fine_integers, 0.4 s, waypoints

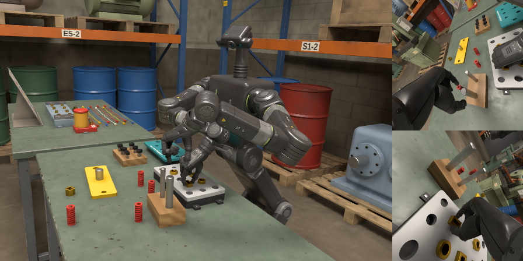R 342 187 60, 2 -24 -97, 100 9 0, 10, tips 16 30 125, 16 63 126, 6 45 63, -10 43 56, -22 42 51. L 466 327 215, 0 0 -100, -49 87 0, 26, tips 15 -18 125, 15 -75 125, 7 -43 74, -10 -40 66, -22 -39 59. Base. Camera 903 1186 589, -49 -83 -27, -87 49 5
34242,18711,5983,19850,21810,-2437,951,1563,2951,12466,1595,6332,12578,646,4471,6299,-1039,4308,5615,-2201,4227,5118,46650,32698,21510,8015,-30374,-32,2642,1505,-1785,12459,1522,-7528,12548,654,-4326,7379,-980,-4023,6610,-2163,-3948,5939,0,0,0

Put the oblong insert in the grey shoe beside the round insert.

35546,18203,9438,20172,21782,-2222,1495,1554,2464,12475,1516,6757,12577,645,4475,6401,-1046,4273,5709,-2161,4223,5112,46644,32713,21511,8013,-30376,-39,2615,1504,-1743,12459,1529,-7455,12544,655,-4328,7390,-983,-3999,6539,-2143,-3927,5884,-4,-23,-2
